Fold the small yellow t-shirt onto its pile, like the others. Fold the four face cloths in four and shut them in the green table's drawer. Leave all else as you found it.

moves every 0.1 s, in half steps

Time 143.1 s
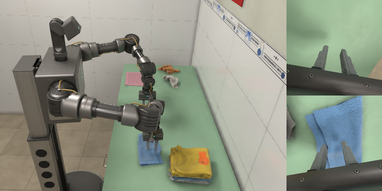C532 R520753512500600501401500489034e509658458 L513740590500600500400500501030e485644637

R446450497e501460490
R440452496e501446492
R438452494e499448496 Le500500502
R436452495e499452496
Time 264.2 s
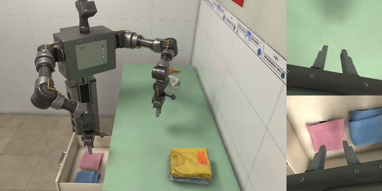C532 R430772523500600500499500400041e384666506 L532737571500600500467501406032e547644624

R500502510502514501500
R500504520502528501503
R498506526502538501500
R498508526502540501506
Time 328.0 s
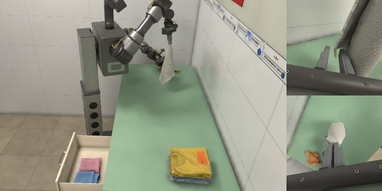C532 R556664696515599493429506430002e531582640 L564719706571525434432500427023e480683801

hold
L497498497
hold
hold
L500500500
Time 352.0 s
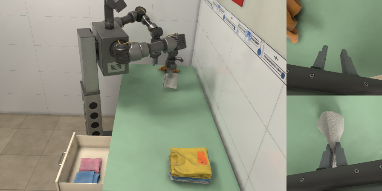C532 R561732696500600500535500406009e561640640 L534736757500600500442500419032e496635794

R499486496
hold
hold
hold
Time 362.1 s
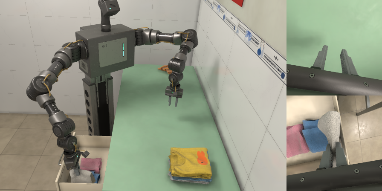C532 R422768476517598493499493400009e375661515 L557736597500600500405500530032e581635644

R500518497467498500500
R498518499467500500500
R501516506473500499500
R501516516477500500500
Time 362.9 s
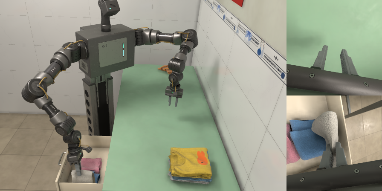C532 R422775480517591463500462407009e368666518 L557736597500600500405500530032e581636644

R500512530486500499500e485520509
R501514531486500499500e492518507
R501516531487500500500
R501520531490500500500
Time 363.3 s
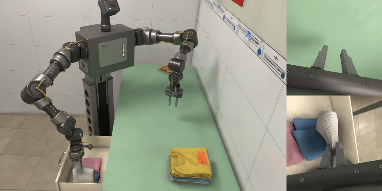C532 R422778486517588455500455411009e366670519 L557736597500600500405500530032e581636644

R501520528490500500500
R498524529490500500500
R499524527
R499528527494500501500
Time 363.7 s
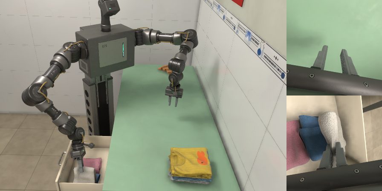C532 R422782491517585451500450413009e366674520 L557736597500600500405500530032e581635644

R502528524493500499500
R500528523493500499500e504530508
R501524518e497530510
R500522513496500499500e497528510
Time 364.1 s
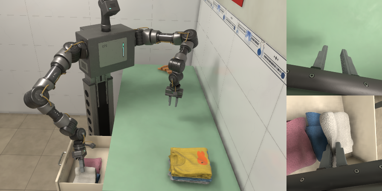C532 R422787495517584448499447415009e367679521 L557736597500600500405500530032e581636644

R500520510494500501500e501524508
R500518510
R501518508496500499500
R499518507496500499500
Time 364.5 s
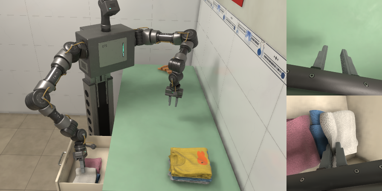C532 R422791497517582446499445416009e367683523 L557736597500600500405500530032e581635644

R499512504
R500504503
hold
hold
R501496506500500500510
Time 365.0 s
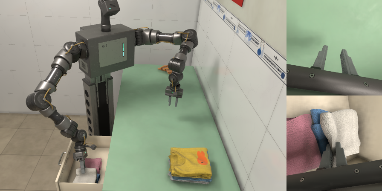C532 R422792498517582445499444417009e368684523 L557736597500600500405500530032e581635644

R501494508500500500511
R500490510
R500490510500500500515
R500490510
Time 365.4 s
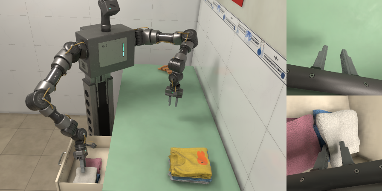C532 R422791499517582445499444417027e367683523 L557736597500600500405500530032e581635644

R500492510
R500492513
R499494517502500501500
R500494520503500500500
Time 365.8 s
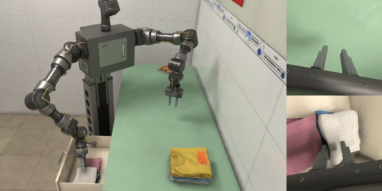C532 R422790502517582445500445417030e366683523 L557736597500600500405500530032e581635644

R500494520504500501500
R500494520
R502492517504500501504
R502480514513502503500
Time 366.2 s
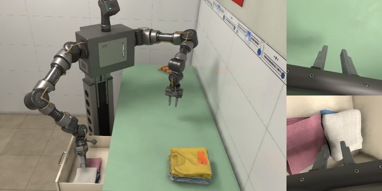C532 R422789506517583447500447415030e365682523 L557736597500600500405500530032e581635644

R502462507524504506506
R500450503531504509500
R499446502533504510500
R505444494534504511500
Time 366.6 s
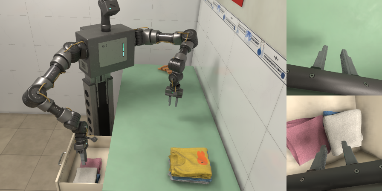C532 R422781507512592462500462408036e365675521 L557736597500600500405500530032e581635644

R511444483531504512503
R517442475531504512500
R516444472531502512500
R518440471531502512500
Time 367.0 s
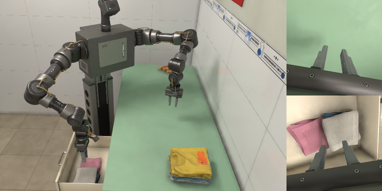C532 R425770503505598481500481402039e370667517 L557736597500600500405500530032e581635644

R517444475529502512500
R512462484519502507500
hold
hold
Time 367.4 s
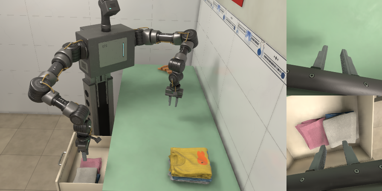C532 R427762500500600495500495400039e376662515 L557736597500600500405500530032e581635644

hold
hold
hold
R513474510502502501500
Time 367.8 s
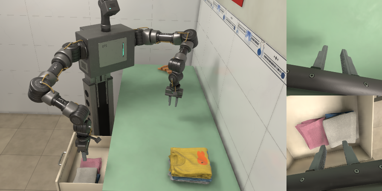C532 R427762500500600495500495400039e376662515 L557736597500600500405500530032e581635644

R525448520503506500500
R535430527506508499500e519458492
R535430530506506499497e518460493
R535430527506506502500
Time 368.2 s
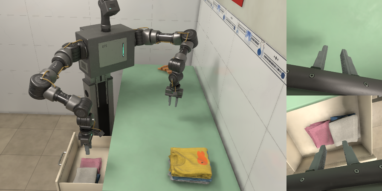C532 R432752504500600498496498400039e379656514 L557736597500600500405500530032e581636644

R536434528504508501496e528458494
R550448536504512501500e546454493
R566462546503514500500e562460492 Le498500499
R576474551502516501500e578470494
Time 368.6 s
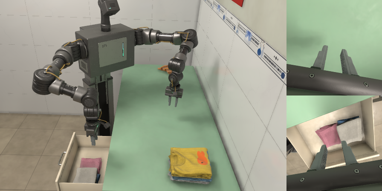C532 R441741510500600500489500401035e386648513 L557736597500600500405500530032e581635644

R579476551500516500500e578466497
R578478553500516500497e580474501
R576478551500518500500e582478505
R578476553500518500500e584472509
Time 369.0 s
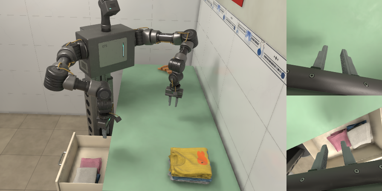C532 R456737520500600500478500402032e402644513 L557737597500600500405500530032e581635644

R573476549500516500500e583466514
R547486534500510500500
hold
R502500501
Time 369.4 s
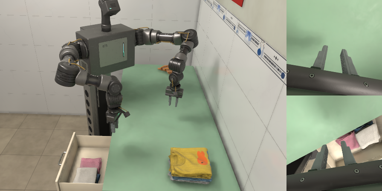C532 R466734527500600500470500404032e413639515 L558737597500600500405500530032e581635644

hold
hold
hold
hold
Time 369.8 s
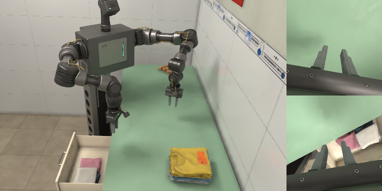C532 R466734527500600500471500404032e413639515 L557736597500600500405500530032e581635644

B500500503
B500500510
B500500519
B500500528
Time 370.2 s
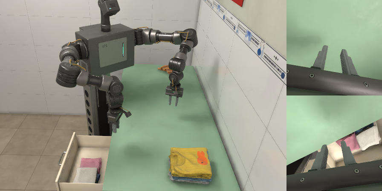C532 R469734527500600500473500404032e416639514 L558736600500600500404500528032e581635647

R503498503 B500500535
L502500504 B500500542
B500500548
R500500500 B500500555
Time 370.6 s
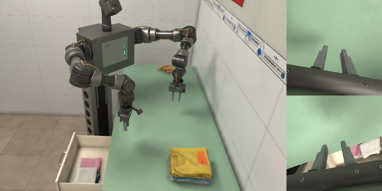C532 R482734532500600500483500402032e433639513 L564736612500600500402500518032e582635665

R501500501 L501500501 B500500560
B500500565
B500500572
L500500503 B500500577
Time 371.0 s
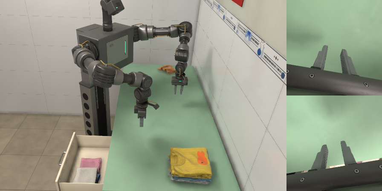C532 R505734542500600500500500400032e461639515 L571736636500600500400500501032e579635692

B500500581
R501498502 B500500582
B500500584
B500500588
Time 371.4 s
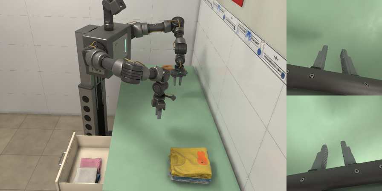C532 R534734564500600500526500404032e495639525 L573736673500600500403500474032e567635725

B500500587
B500500589
B500500589
B500500586
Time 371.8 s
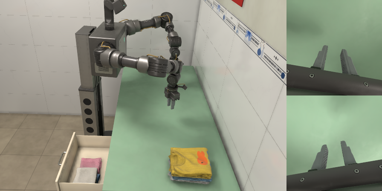C532 R555734592500600500550500413032e527639545 L565737707500600500413500451032e547635756

R498500500 B500500584
B500500582
B500500580
B500500575
